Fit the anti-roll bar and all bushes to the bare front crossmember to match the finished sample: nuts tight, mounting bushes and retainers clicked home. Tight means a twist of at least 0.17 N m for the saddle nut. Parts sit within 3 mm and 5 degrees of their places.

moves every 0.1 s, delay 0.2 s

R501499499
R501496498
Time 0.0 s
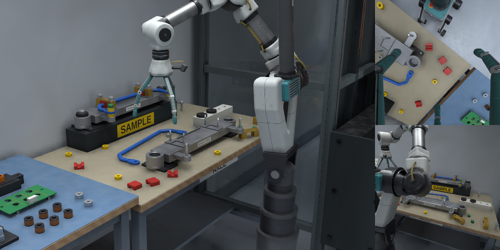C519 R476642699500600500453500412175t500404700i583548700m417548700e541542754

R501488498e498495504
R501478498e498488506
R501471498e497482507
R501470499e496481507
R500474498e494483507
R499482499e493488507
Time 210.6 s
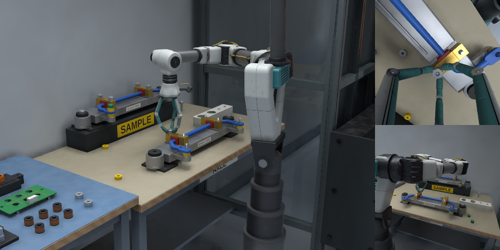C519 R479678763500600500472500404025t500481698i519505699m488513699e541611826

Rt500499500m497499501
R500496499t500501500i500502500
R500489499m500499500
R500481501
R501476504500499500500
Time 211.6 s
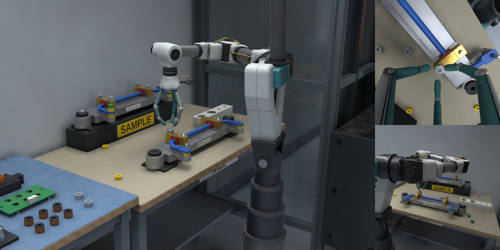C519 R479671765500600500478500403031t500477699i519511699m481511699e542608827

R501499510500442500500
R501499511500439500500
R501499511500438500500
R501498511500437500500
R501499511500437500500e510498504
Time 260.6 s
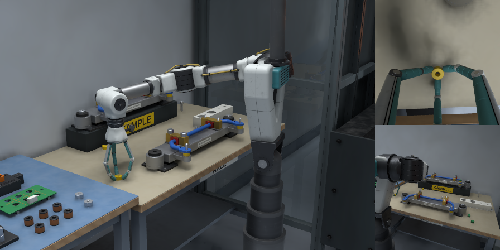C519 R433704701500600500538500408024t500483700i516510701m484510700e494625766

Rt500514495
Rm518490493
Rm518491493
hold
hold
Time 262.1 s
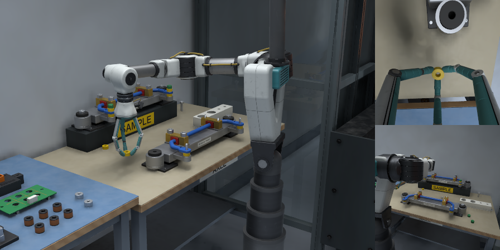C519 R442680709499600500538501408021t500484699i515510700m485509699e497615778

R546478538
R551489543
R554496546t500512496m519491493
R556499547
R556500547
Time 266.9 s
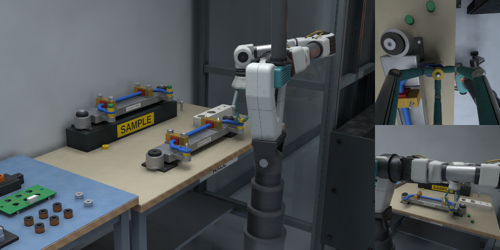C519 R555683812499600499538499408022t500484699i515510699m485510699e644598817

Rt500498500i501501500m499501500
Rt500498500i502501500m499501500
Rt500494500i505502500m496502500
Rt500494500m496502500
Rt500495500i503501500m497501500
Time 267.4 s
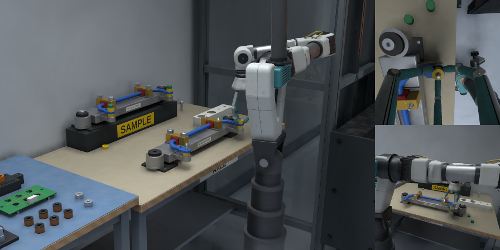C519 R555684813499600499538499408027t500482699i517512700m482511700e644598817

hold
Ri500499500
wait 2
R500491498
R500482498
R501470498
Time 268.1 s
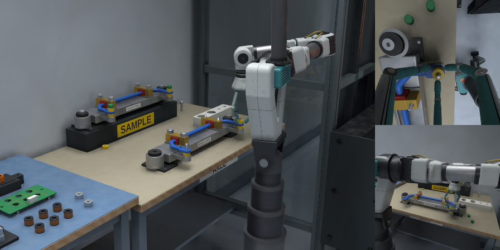C519 R555684813499600499538499408037t500475699i522512700m479513700e644598817

R502463500e508501494
R506465507e509502492
R511473516
R519484529
R526492540
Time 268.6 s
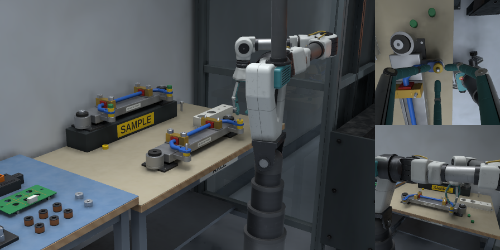C519 R556672814499600499538500408037t500475699i522512700m479513700e646598816

R532497550501500499500e521497480
R535499555e518498482
R535504555e515500485
R532511550e509499490
R525525538e504500495
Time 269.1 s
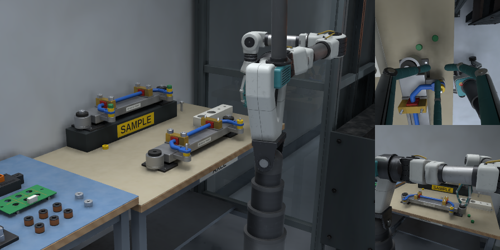C519 R567670833499600499538499408037t500475699i522512700m479513700e653597809

R518539527e501502499
R510551514e499504502
R504555506e495505506
R501547500
R500534499
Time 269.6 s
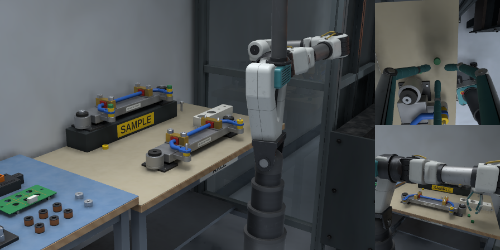C519 R576684847500600499538499408037t500475699i522512700m479513700e655597807

R500518499
hold
hold
hold
hold
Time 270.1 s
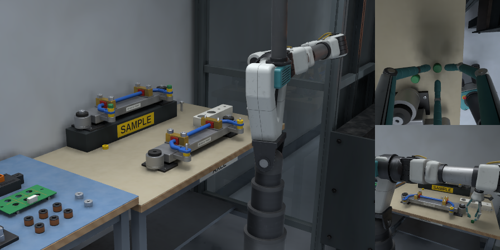C519 R576696847500600500538500408037t500475699i522512700m479513700e653598809

R500503498
R499508498
R499514497
R499517498
R500517498501500500500
R501514498
R500508499
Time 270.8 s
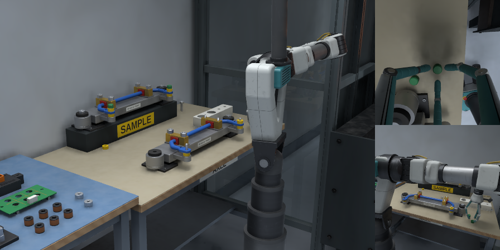C519 R576700847500600500538500408037t500475699i522512700m479513700e652598810

hold
hold
Rt500502500i497499500m503498500
R500499498t500505500i495497500m505497500
hold
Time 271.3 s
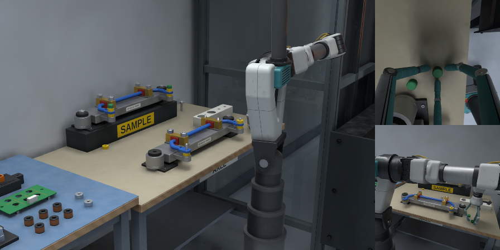C519 R576704847500600500538501408037t500475699i522512700m479513700e652598811

Rt500505500i495497500m505497500
Rt500505500i495497500m505497500
Rt500505500
Rt500500501i499500500m505497500
Rt500504498i493496497m506496497
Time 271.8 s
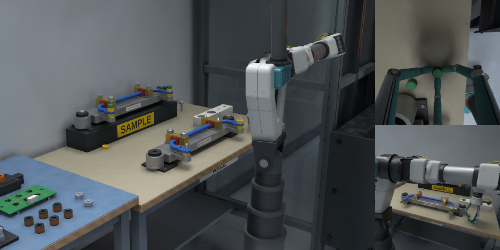C519 R576704847500600501538501408021t500483700i515509700m486508700e652598811

Rt500510496i487492494m512492494
Rt500515494i481489492m517490492
Ri483490493
Rt500513496m516491494
Ri484489493
hold
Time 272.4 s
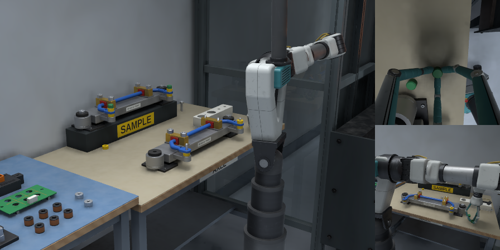C519 R576704847500600500538501408018t500484698i513508699m488507699e652598811

hold
R499491499
R499481497e504502496
R496466492e507501493
R492453485e506499493
R489443480e506497493
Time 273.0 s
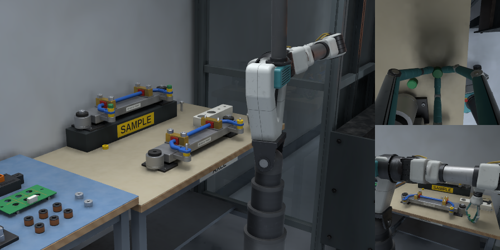C519 R576702847500600500538501408018t500484699i513508699m488507699e652598810

R486438476e503498496
R484441472
R482450468
R477466460
R472481453
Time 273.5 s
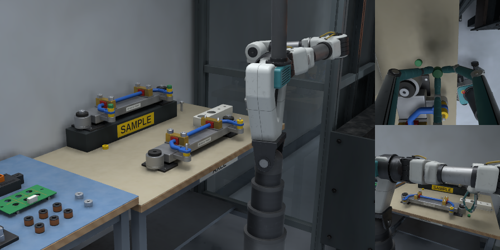C519 R571680839499600501538501408018t500484699i513508699m488507699e655597807

R468495447i484488493e482504518
R467503446e477507522
R473507455
R481506467
R490504481
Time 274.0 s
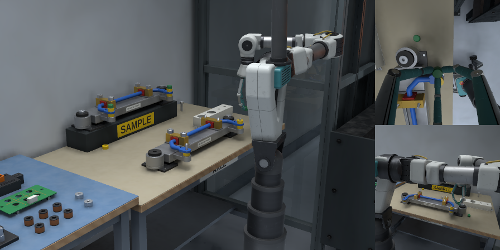C519 R561672820500600501538501408018t500484699i514508699m488507699e649598813

hold
hold
hold
hold
R500503499
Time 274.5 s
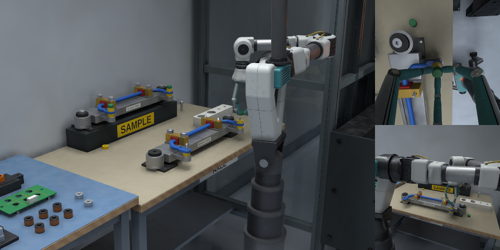C519 R556674812500600501538501408018t500484699i514508699m488507699e644599817

R500507499
R500510499
R500510499
R500510499
R500508499
R500505499
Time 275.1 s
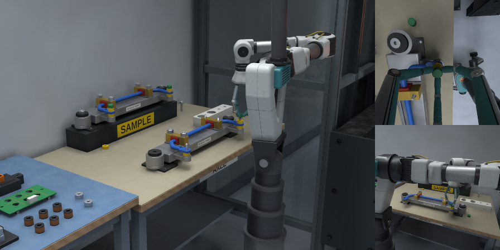C519 R556677812500600501538501408018t500484699i514508699m488507699e644599817

hold
hold
hold
hold
Rt500522491i472481486m527484487
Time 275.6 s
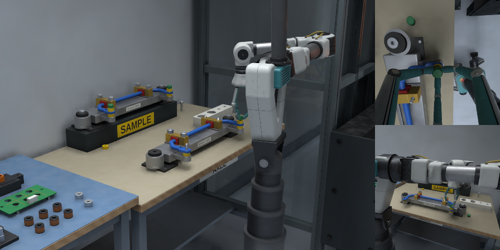C519 R555679812500600500538501408018t500484699i514508699m488508699e644598817

Rt500535485i458473475m541475476
Rt500537483i455472472m544474473
R501500499i454471472m544473473
R501502499
R501506499t500535484i455470471
R501508499
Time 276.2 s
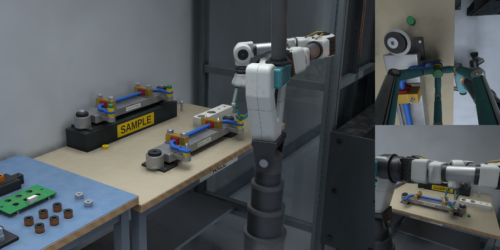C519 R555680812500600500538501408016t500486698i513508699m489508698e644598817

R501509499
R501509499500500499500
Ri456470472m544474473
Ri455473473
hold
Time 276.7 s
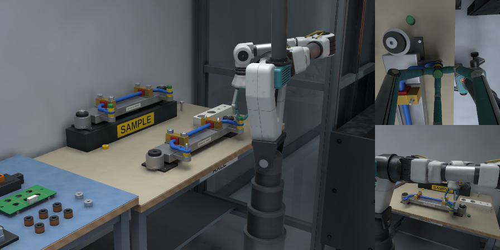C519 R555681812499600501538501408016t500485697i513508698m489507698e644598818

R501504499
R501500499
R501497499
R501494499
hold
hold
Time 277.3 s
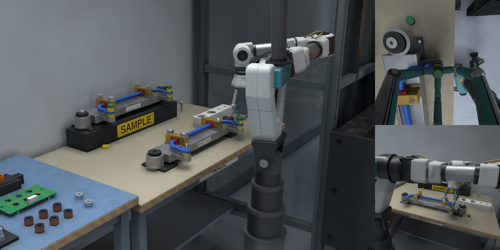C519 R555681812500600501539500408016t500486697i512509698m489507698e643598818

hold
R501497499
R501498499t500527489i465478482m535479481
R501499499t500509497i487492495m513492495
Rt500499500i501500500m499500500
Rt500499500i501501500m499501500
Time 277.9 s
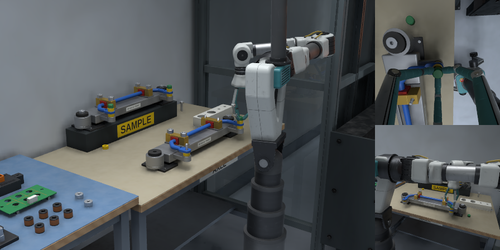C519 R555680812500600500539500408016t500486697i512509698m489507698e643598818

Rt500498500i501501500m499501500
Rt500498500i501501500m499501500
Rt500497500i502501500m498501500
Rt500498500
Rt500501500
Rt500500501i502500500m497501500
Rt500498501i503500500m497501500
Rt500496501m497501500
hold
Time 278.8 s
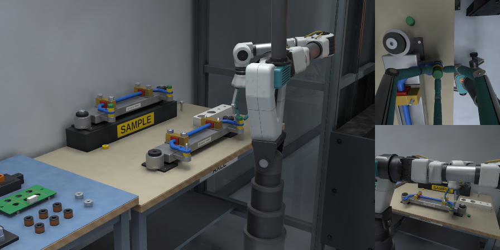C519 R556680812500600501538500408026t500482698i516511699m484510699e643598818

hold
hold
R500491498i501500501
R499484498
R495475499e499504501
R490471500500499500500t500498501i501501500m498501501
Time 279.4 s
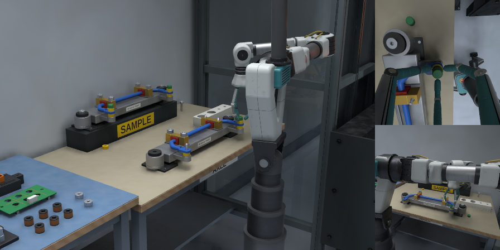C519 R556679812500600500538500408032t500478699i520512699m481511699e643598818

R483473501500495500500
R477480502500488500500m498501500
R470488503500478500500
R464495503500469500500
R457498504500462500500
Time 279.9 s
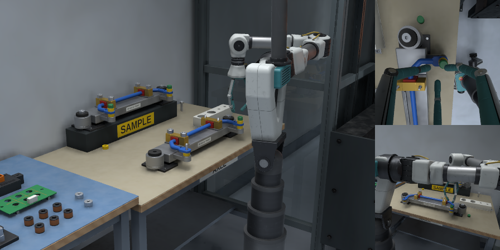C519 R550670812500600500545500411036t500476700i521512700m479512700e639600821

R454499504500458500500
R452499505500456500500
R452499505500455500500
R452499505500455500500
R452499504500455501500
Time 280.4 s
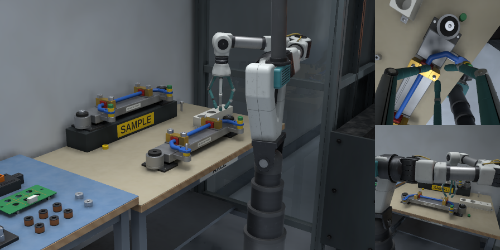C519 R531669815500600500586500449036t500476700i521512700m479513699e620603831

R451498504500455501500
R452499504500455501500e454506508
R451501505500456501500e454504506
R450506505501459501500e455504504
R450515505501467501500e455507502
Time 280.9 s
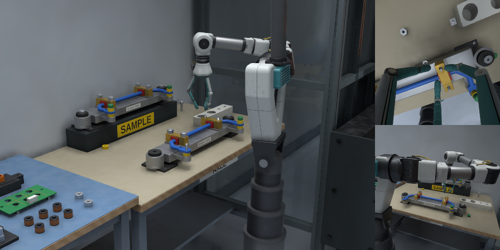C519 R511669817501600499599499512036t500476700i521512700m479513699e598608836

R449526505501475501500
R450537505500486501500
R452544505500493501500
R455547504
R458544504
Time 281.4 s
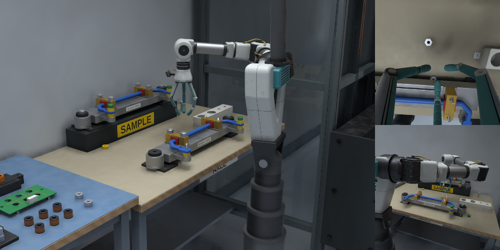C519 R489679819501600499587500550036t500476700i521512700m479513699e578611837

R467535503
R477524502
R489512500
R496504499
hold
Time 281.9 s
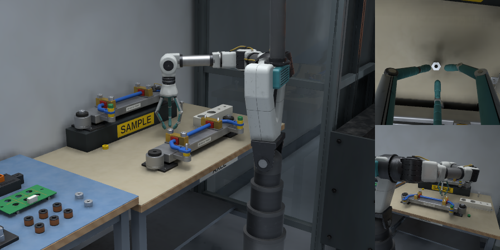C519 R474695821501600499586500551036t500476700i521512700m479513699e563618834

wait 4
R501498499
hold
hold
R501503498
R501508498501499500500
R501515497
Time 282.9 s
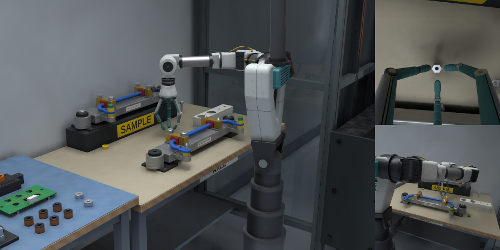C519 R474695821500600500586500551036t500476700i521512700m479513699e562619834

R501517497
R501517498500499500500
R501513498
R501508499
hold
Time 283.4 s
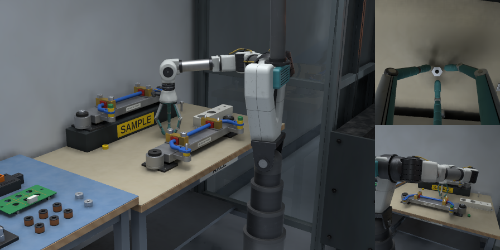C519 R474702821500600500585500552036t500476700i521512700m479513699e562621833

hold
Rt500504500i497498500m502499501
Rt500506500i495497500m504498501
Rt500506500m504497500
Rt500506500i495497500m505497500
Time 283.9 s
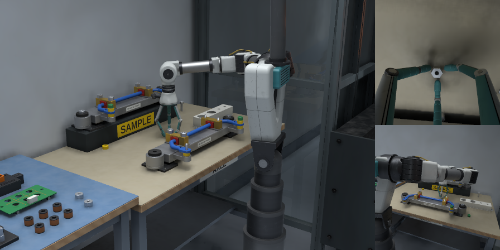C519 R474704821500600500585500552033t500478700i520512700m479512700e562622833

Rt500506500i495497500m505497500
Rt500506500i495497500m505497500
Rt500501499i500499499m505497499
Rt500507497i493495497m507496497
Rt500515494i483489492m517490493
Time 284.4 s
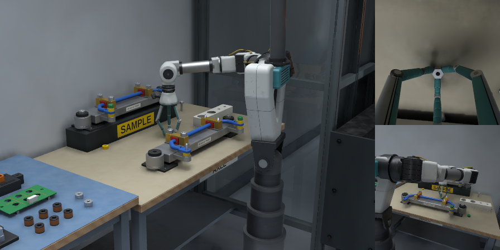C519 R474703821500600500585500552020t500485701i515509701m485509700e562622833

Rt500517494i479488492m518489492
hold
Rm518489492
hold
hold
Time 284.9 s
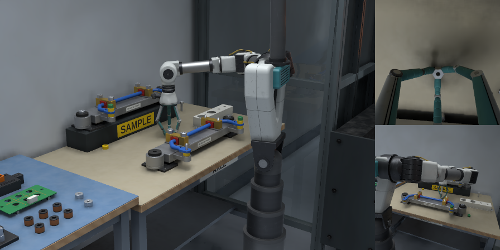C519 R474704821500600500585500552018t500486699i514509699m487508699e562622833

R501491498
R502483498
R508470496
R516461494
R525449492
R530442491
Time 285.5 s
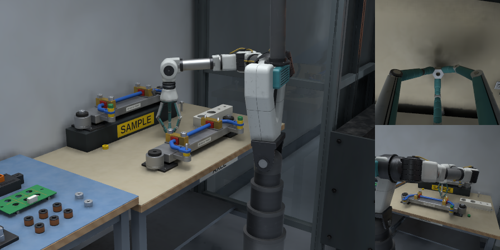C519 R475698820500600500585500552018t500486699i514509699m487508699e563620834

R533441490500499499500
R532445490500496499500t500516495i479487492m520488492e526478505
R531455490500487499500t500518494i477485490m522487490e523483503
R529465491500476499500t500520493i474484489m525486489e523488502
R527478491500463499500t500518494i477485490m522487490e522493501
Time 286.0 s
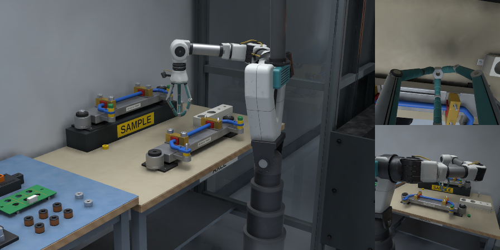C519 R488676817499600501584500554018t500486699i514509700m487508699e573612836

R525489492500453499500t500515495i481488492m518489492
R525496492500447499500
R525498492499443499500t500517494i478486490m521488491
R526499492499441499500t500519493i475485489m524486489
R526499492499440499500t500521492i473483487m526485488
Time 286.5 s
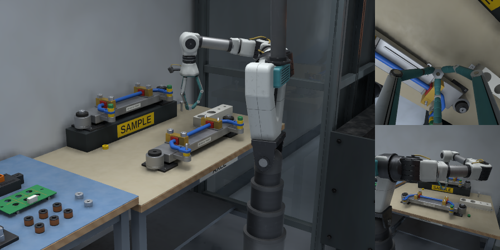C519 R499669814500600501540499592018t500486699i514509700m487508699e583608837

R527499492500440500500
R527498492500440500500
R526498491500440500500t500520493
R526498491500441499500
R526499491500443499500
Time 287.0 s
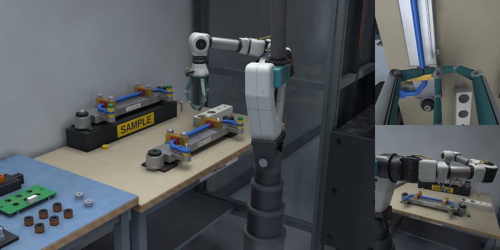C519 R510669812500600500456499590017t500487699i514509699m487508699e593608837

R527500491499447499500
R533503490499455499500
R538506489500466499500
R536507489500479500500
R529506491t500517494i477486490m522486490
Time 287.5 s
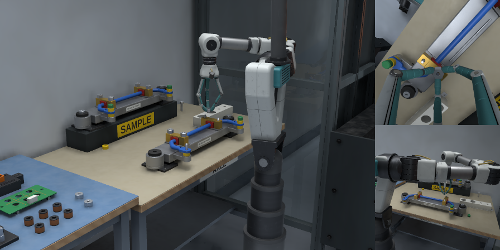C519 R522670809500600500406500534017t500486699i514509699m487508699e604606836

R517503494499496500500t500514496i480488492m518489492
hold
hold
hold
R501501498501495500500
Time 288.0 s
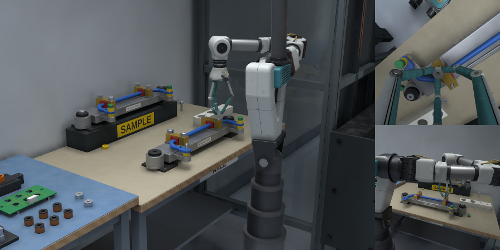C519 R531672807500600500402500520018t500486699i514509700m487508699e615604833

R501503498501490500500
R501505498501484500500
R500506499500483500500
R500508499500487500500
R500509499500492500500
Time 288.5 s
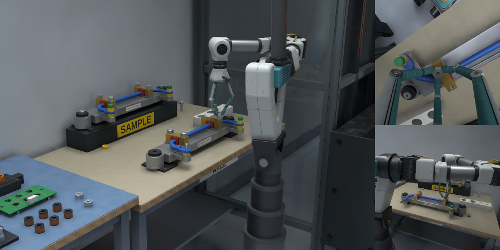C519 R531673806500600500400500509018t500486699i514509700m487508699e615604833

R500509499
R499508498501502500500
R499505498501522500500
R499502498500543500500
R500500499500559501500t501516495i479487491m520489492
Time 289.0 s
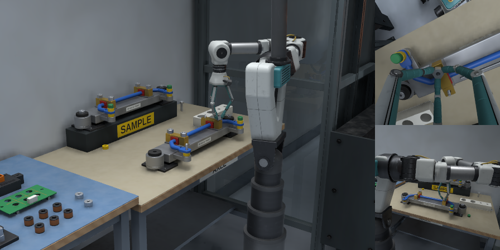C519 R531677807500600501400500501018t500486699i514509699m487508699e615605833

R500500499500566501500t501518494i476486490m522487491
R500500499501568501500t501520493i474485488m525486489
R500500499501568500500t501521492i472485487m525485488
R500500499500568500500
R500500499500568501500
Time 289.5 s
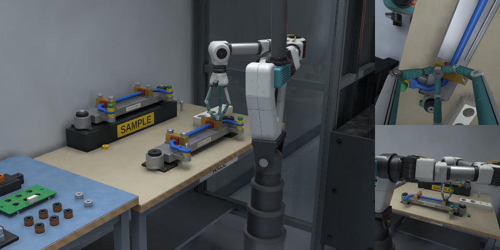C519 R531677806500600501434500575017t500486699i514508699m487508699e615605833

R500499499500569501500
R500499499501569501500
R500499500501568500500
R500500500501568500500
R501499500500567500500
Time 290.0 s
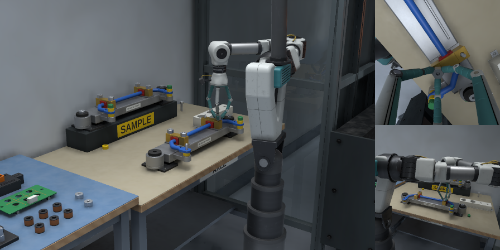C519 R531677806500600500526500597017t500486699i514508699m487508699e615605833

R501499500500568501500
R501499500500568501500
R501499499501568500500
R501499499501568500500
R501499499500567500500
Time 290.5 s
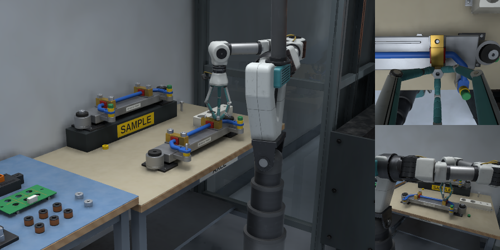C519 R530678806500600500595500533017t500486699i514508699m487508699e615605833

R501499499500567500500
R502499499500567500500
R501499499500568500500
R501499499501568500500
R501499498501568500500
